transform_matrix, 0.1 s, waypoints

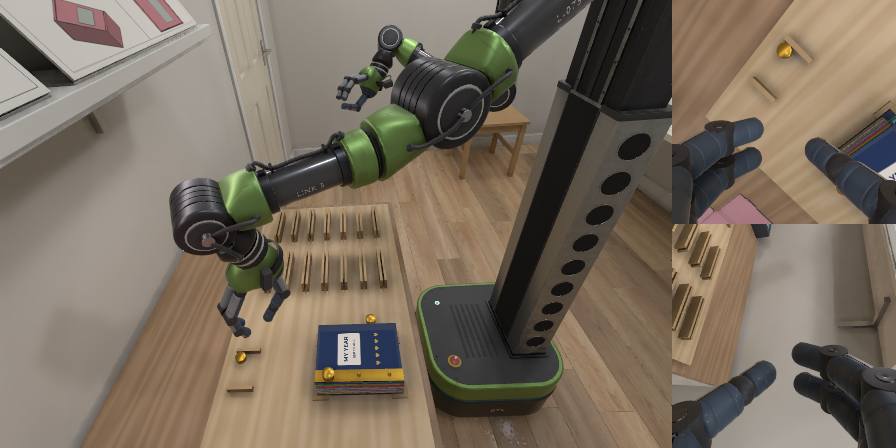R 500 -193 1127, 70 68 -21, 15 15 98, 11, tips 0 -14 145, 12 14 147, -12 14 147. L 676 446 979, 19 11 -97, -78 -58 -22, 29, tips 0 23 146, 12 -23 146, -12 -22 147. Base. Camera 505 800 1452, 4 -79 -62, -100 0 -7
right matrix: -0.697 0.152 0.700 0.500 0.717 0.147 0.682 -0.193 0.001 0.977 -0.212 1.127; gripper: 0.011; thumb: 0.000 -0.014 0.145; index: 0.012 0.014 0.147; middle: -0.012 0.014 0.147
left matrix: 0.592 -0.783 0.193 0.676 -0.806 -0.581 0.113 0.446 0.024 -0.222 -0.975 0.979; gripper: 0.029; thumb: 0.000 0.023 0.146; index: 0.012 -0.023 0.146; middle: -0.012 -0.022 0.147
base: 0.000 0.000 0.000

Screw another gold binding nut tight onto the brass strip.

right matrix: -0.704 0.149 0.694 0.501 0.710 0.151 0.688 -0.193 -0.002 0.977 -0.212 1.127; middle: -0.012 0.013 0.147
left matrix: 0.988 -0.131 0.085 0.708 -0.139 -0.984 0.108 0.438 0.069 -0.119 -0.991 1.003; gripper: 0.028; thumb: 0.000 0.023 0.145; index: 0.012 -0.023 0.147
